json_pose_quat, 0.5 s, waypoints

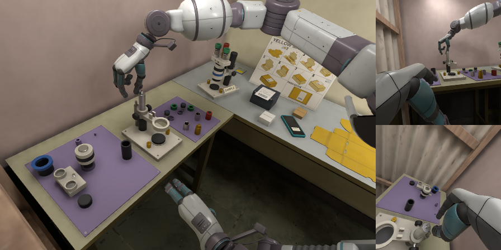R 811 -187 192, 0 0 -100, 49 87 0, 10, tips 21 37 154, 24 80 156, 9 54 93. L 458 18 31, 32 -60 -73, -89 9 -46, 119, tips 21 14 152, 30 -130 154, 6 -130 154. Base. Camera 402 366 636, 22 -72 -65, -91 -39 13
{"right": {"position": [0.811, -0.187, 0.192], "rotation": [0.001, 0.255, 0.967, 0.000], "gripper": 0.010, "thumb": [0.021, 0.037, 0.154], "index": [0.024, 0.080, 0.156], "middle": [0.009, 0.054, 0.093]}, "left": {"position": [0.458, 0.018, 0.031], "rotation": [0.062, 0.572, -0.735, 0.359], "gripper": 0.119, "thumb": [0.021, 0.014, 0.152], "index": [0.030, -0.130, 0.154], "middle": [0.006, -0.130, 0.154]}, "base": [0.000, 0.000, 0.000]}

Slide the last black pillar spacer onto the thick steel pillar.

{"right": {"position": [0.810, -0.187, 0.192], "rotation": [0.000, 0.254, 0.967, -0.003], "gripper": 0.117, "thumb": [0.022, -0.014, 0.152], "index": [0.033, 0.129, 0.154], "middle": [0.009, 0.125, 0.154]}, "left": {"position": [0.458, 0.019, 0.030], "thumb": [0.021, 0.013, 0.152]}}
